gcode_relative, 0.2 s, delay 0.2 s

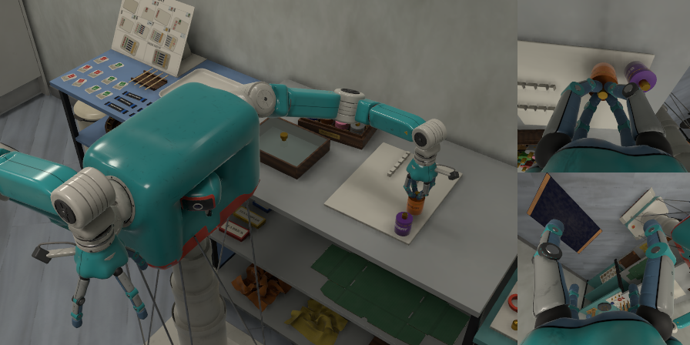R 310 -459 1306, 0 0 -100, 0 100 0, 126, tips 0 -73 123, 72 0 123, 0 72 123, -72 0 123. L 463 485 904, -1 0 -100, 77 -64 0, 10, tips 0 10 123, 12 0 123, 0 -13 123, -12 0 123. Base. Camera 916 -809 2109, -48 59 -65, 80 60 -3

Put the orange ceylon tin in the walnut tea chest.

T2 G91 G1 X-26.3 Y23.3 Z19.9 A0.0 B0.0 C0.0 S0.0
